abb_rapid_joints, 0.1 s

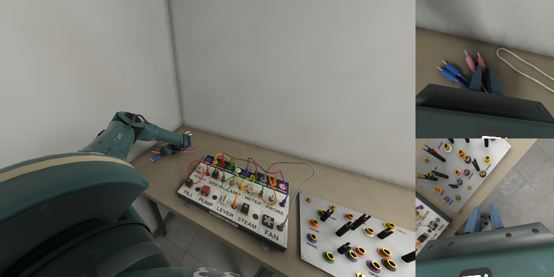R joints 115 61 -112 139 -97 83 -79, 349 -229 187, 24 -10 -97, -40 -92 -1, 22. L joints 79 59 -122 63 -130 75 128, 421 675 16, -15 80 -58, 98 18 0, 14. Torso joints 443. Base. Head 40 34. Camera 97 57 539, 63 53 -56, 64 -76 0
T_ROB_R: MoveAbsJ [114.7,60.7,-111.9,139.0,-97.2,83.4,-79.0], vmax, fine, tool0;
T_ROB_R: g_MoveTo 21.7;
T_ROB_L: MoveAbsJ [78.8,59.3,-122.3,62.7,-129.9,74.8,127.9], vmax, fine, tool0;
T_ROB_L: g_MoveTo 13.8;
Set_torso [442.7];
Set_base [0.0,0.0,0.0];
Set_head [40.1,34.4];

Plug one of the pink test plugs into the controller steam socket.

T_ROB_R: MoveAbsJ [114.7,60.6,-111.9,139.0,-97.1,83.4,-79.0], vmax, fine, tool0;
T_ROB_L: MoveAbsJ [78.7,59.2,-122.3,62.6,-129.8,74.7,127.9], vmax, fine, tool0;
T_ROB_L: g_MoveTo 0.0;
Set_base [0.0,0.1,0.0];
